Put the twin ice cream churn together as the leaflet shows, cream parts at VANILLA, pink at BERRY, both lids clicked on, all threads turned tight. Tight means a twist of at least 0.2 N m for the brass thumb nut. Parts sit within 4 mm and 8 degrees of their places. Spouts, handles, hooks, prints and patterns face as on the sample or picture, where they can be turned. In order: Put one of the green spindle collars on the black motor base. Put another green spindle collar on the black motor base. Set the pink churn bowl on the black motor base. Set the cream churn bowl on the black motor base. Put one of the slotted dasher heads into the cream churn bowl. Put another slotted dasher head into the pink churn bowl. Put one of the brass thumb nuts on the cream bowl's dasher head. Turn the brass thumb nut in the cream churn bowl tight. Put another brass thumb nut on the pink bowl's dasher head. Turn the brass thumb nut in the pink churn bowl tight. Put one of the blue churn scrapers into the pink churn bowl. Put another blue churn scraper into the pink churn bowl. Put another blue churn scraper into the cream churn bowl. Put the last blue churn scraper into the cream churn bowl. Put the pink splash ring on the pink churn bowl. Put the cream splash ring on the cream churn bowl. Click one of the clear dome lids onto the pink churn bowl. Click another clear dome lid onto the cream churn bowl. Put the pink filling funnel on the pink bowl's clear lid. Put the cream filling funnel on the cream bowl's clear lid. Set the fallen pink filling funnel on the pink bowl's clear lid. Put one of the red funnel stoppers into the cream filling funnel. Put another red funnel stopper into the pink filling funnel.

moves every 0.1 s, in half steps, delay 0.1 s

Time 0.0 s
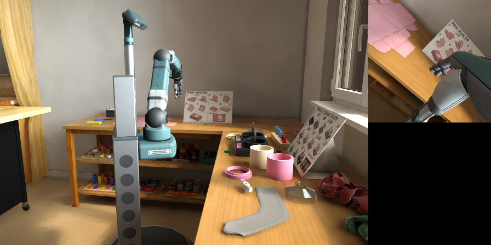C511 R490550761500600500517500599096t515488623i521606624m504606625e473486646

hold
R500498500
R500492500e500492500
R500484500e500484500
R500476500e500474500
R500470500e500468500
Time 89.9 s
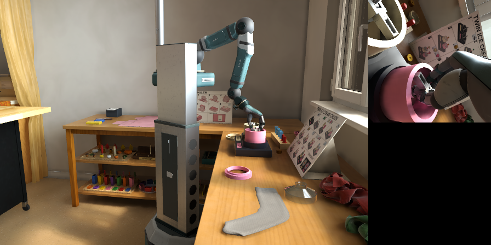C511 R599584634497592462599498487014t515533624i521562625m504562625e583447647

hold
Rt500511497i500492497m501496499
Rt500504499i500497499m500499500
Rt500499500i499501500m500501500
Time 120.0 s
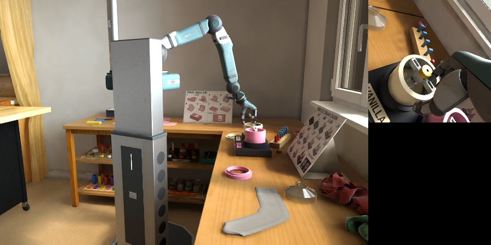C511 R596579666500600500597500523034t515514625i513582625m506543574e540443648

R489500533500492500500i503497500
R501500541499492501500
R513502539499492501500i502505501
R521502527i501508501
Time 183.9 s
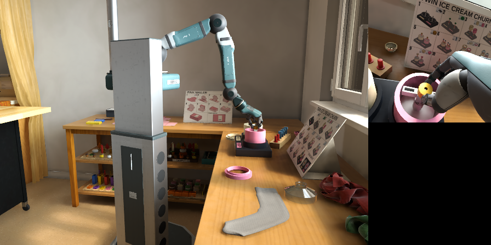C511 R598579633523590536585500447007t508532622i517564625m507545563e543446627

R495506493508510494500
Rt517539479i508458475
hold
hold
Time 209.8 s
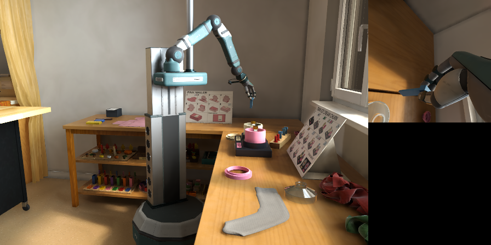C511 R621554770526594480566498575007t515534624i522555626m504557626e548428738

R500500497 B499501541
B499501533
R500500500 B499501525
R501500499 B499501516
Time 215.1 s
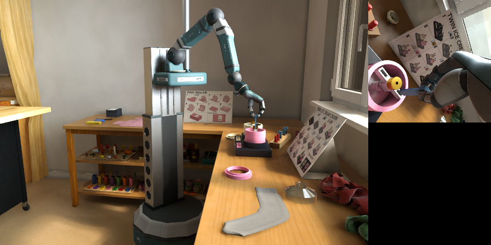C511 R597565628496593463598497481007t516534624i522555626m504557625e546433667

R500554500
R499558501
R500548500
R501536501
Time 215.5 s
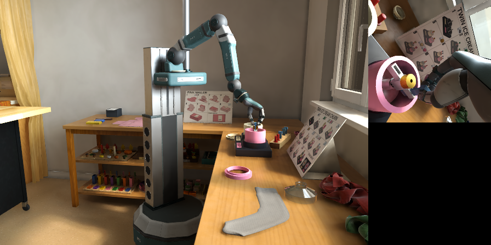C511 R597576627496593463598497481007t516534624i522556626m504556625e551443664

R500520503
hold
hold
hold
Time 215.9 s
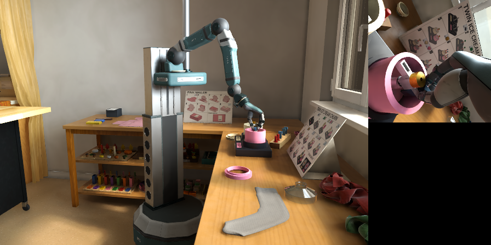C511 R597579627496593462598496481007t516534624i522556626m504557625e552445663

R500500500500500500500
hold
hold
hold
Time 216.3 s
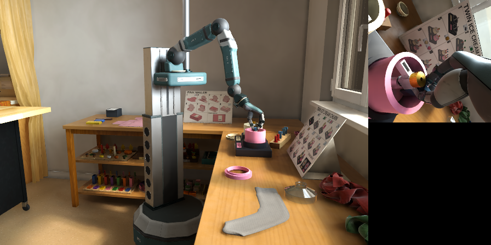C511 R597579627496593462598496481007t516534624i522556626m504557625e552445663

R500500500
hold
hold
hold
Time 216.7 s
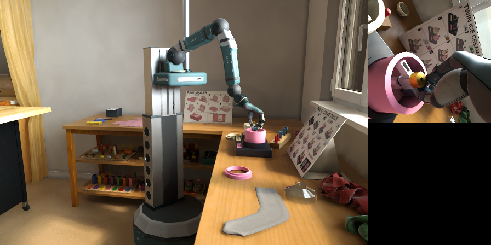C511 R597579627496593462598496481007t516534624i522556626m504557625e552445663

Rt501512496i499492497m501497498
Rt500503499i500498499m500499499
Rt500499500i500501500m500501500
Rt500497500i500503500m499503500
Rt500495500i500506500m500506500
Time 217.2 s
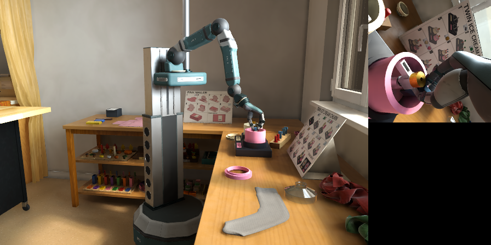C511 R597579627496593462598496481011t516532625i522558626m504558625e552445663

Rt500491500i500512500m500510500
Rt500494500i500509500m500508500
Rt500497500i499505500
Rm500501500
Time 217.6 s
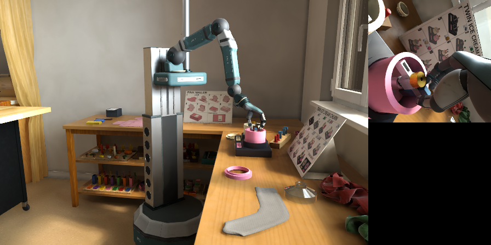C511 R597579627496593462598496481027t515525625i521568626m504568625e552445663

Rt500501500
R499496501
R497478506501498501500
R494462516
R485460538501496501500
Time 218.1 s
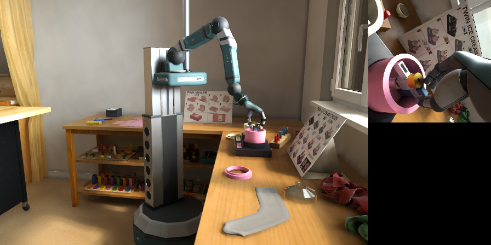C511 R597575629496593463598497481026t515526625i521568626m504567625e550441664

R475466558503494500500
R467478575503494500500
R462492587503492500500
R458502591503490500500
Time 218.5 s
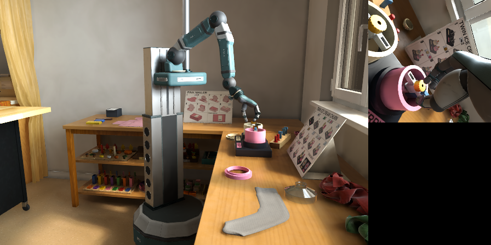C511 R590570644498593464599497486026t515526625i521568626m504567625e549434671

R459506593503490500500
R461508591504488501500
R461510591504486501500
R461512591504486501500
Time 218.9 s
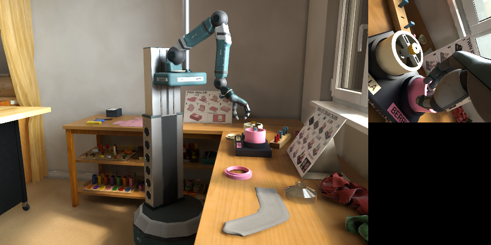C511 R581572663501594466600497495026t515526625i521568626m504567625e553433678

R463512585504486501500
R471510568503488500500
R480508549503490500500
R490504526
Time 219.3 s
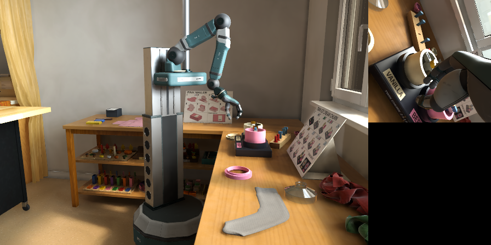C511 R575574678504595468600498504026t515526625i521568626m504567625e558436684

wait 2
R500500500
hold
B501500499
B507500494
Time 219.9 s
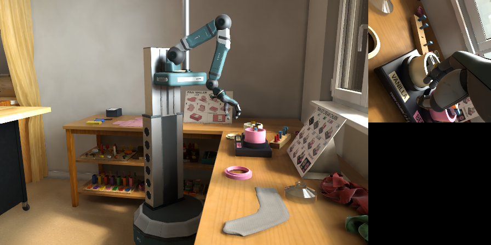C511 R574574679504595469600498505026t515526625i521568626m504567625e558436685

B518500485
B530499473
B541498462
B551498455
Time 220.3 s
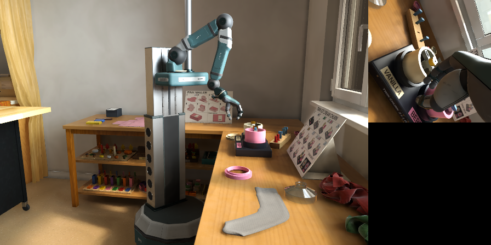C511 R577574667502595468600498499026t515526625i521568626m504567625e562436670

R500500497 B558497451
B563497446
B566496443
B566496443
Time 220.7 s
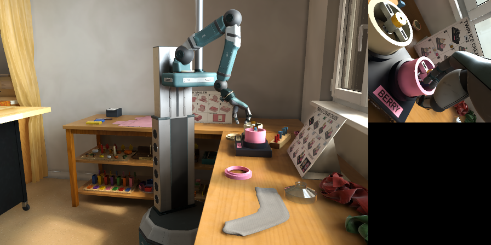C511 R582574631497595468599498484026t515526625i521568626m504567625e568436636

B564497446
B560497451
B553497455
B544498462
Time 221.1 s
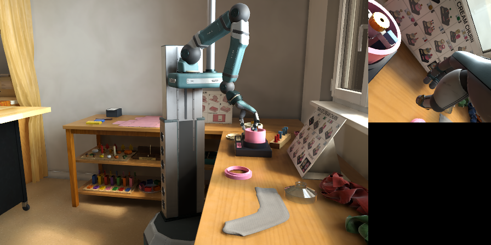C511 R580574593492595469595498468026t515526625i521568626m504567625e567436602

B534499473
R499498504 B523499482
B511499491
hold
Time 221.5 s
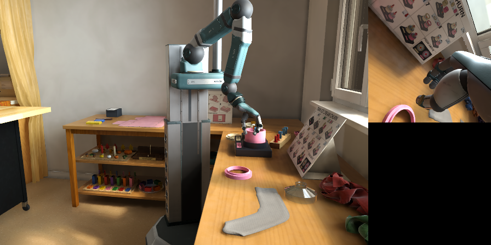C511 R578574575490595470592498461026t515526625i521568626m504567625e566436588

R499498504 B500499499
hold
B503499497
B505499496
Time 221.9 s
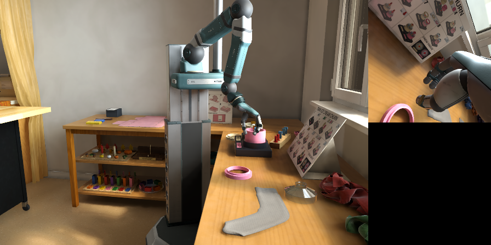C511 R578574575490595470592498461026t515526625i521568626m504567625e566436587

B505499495
B505499496
B506499495
B508499494
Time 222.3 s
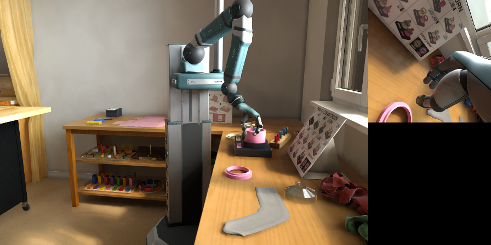C511 R577574572489595470592498460026t515526625i521568626m504567625e565436584

B508499494
B509499494
B509499493
B510499493
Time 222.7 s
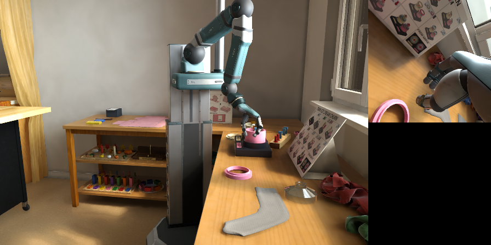C511 R576574567489595470591498458026t515526625i521568626m504567625e564436579

B510499493
B510499492
B510499492
B511499492
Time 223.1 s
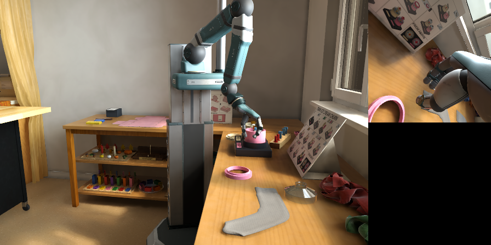C511 R574574561488595471589498455026t515526625i521568626m504567625e563436574

B511499492
B511499492
B511499492
B511499492
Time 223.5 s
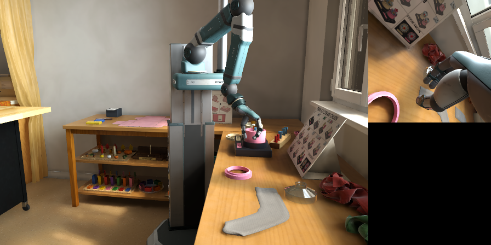C511 R573574555487595471588498453026t515526625i521568626m504567625e562436567

B510499492
B510499492
B510499492
B509499493
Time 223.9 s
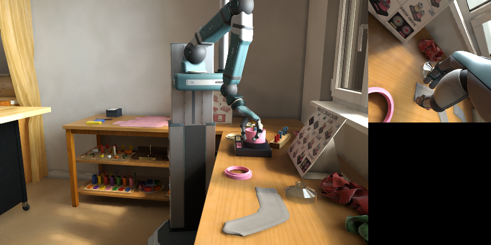C511 R571574549486595472587498450026t515526625i521568626m504567625e560436562

B508499494
B508499494
B507499494
B507499495
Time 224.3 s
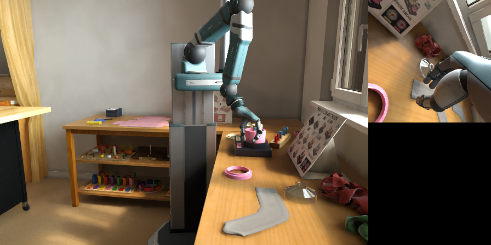C511 R569574544486595472586498449026t515526625i521568626m504567625e559436557

B506499495
B505499496
B504499496
hold
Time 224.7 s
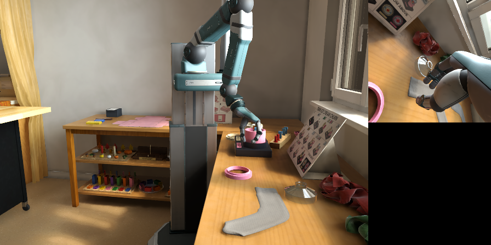C511 R568574541485595472585498448026t515526625i521568626m504567625e559436555

B502499497
hold
hold
hold
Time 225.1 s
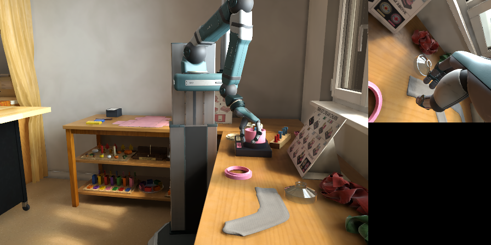C511 R568574540485595472585498447026t515526625i521568626m504567625e558436554

hold
B500500500
hold
hold
